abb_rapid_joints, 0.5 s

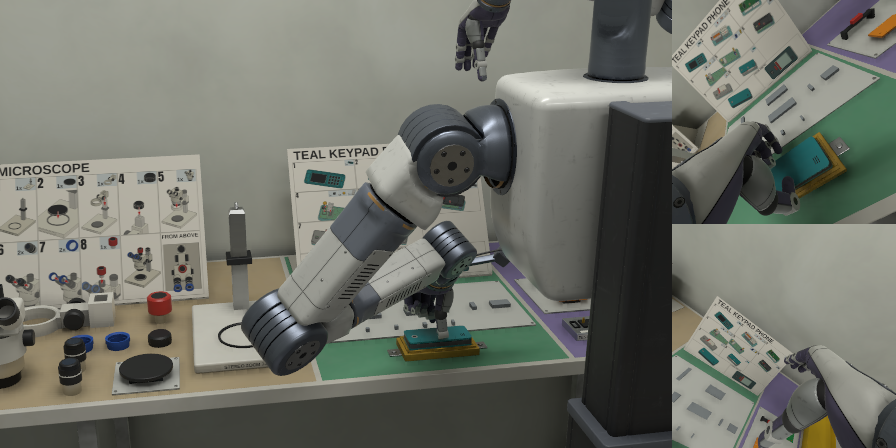R joints 116 15 -84 92 -101 93 -104, 543 29 1251, 0 0 -100, 100 0 0, 96, tips 15 -12 123, 21 106 124, 4 106 125, -13 107 122, -28 104 102. L joints 8 40 -53 133 -3 -85 62, 368 135 818, 0 0 -100, -100 0 0, 22, tips 17 -21 106, 17 -72 108, 7 -43 74, -10 -40 66, -21 -39 59. Torso joints 731. Base. Camera -1024 553 1530, 93 -16 -33, -17 -99 -1
T_ROB_R: MoveAbsJ [115.5,14.6,-84.1,91.6,-101.0,93.2,-103.9], vmax, fine, tool0;
T_ROB_R: g_MoveTo 96.0;
T_ROB_R: Set_thumb [14.9,-12.0,123.1];
T_ROB_R: Set_index [21.1,105.6,124.2];
T_ROB_R: Set_middle [3.9,106.3,125.3];
T_ROB_R: Set_ring [-12.5,106.7,121.6];
T_ROB_R: Set_little [-28.1,104.4,102.2];
T_ROB_L: MoveAbsJ [7.8,40.1,-52.7,132.9,-2.7,-84.8,62.4], vmax, fine, tool0;
T_ROB_L: g_MoveTo 21.7;
T_ROB_L: Set_thumb [16.8,-21.0,106.2];
T_ROB_L: Set_index [16.7,-72.4,107.6];
T_ROB_L: Set_middle [6.6,-43.1,74.1];
T_ROB_L: Set_ring [-9.5,-40.1,65.7];
T_ROB_L: Set_little [-21.3,-38.6,59.5];
Set_torso [730.7];
Set_base [0.0,0.0,0.0];

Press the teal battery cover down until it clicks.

T_ROB_L: MoveAbsJ [7.6,40.1,-52.8,132.6,-3.0,-84.5,62.5], vmax, fine, tool0;
T_ROB_L: g_MoveTo 12.4;
T_ROB_L: Set_thumb [17.5,-26.6,106.4];
T_ROB_L: Set_index [18.2,-62.8,107.5];
T_ROB_L: Set_middle [6.6,-43.6,73.6];
T_ROB_L: Set_ring [-9.6,-40.0,65.3];
T_ROB_L: Set_little [-20.9,-38.8,58.9];
Set_base [0.0,-0.2,0.0];
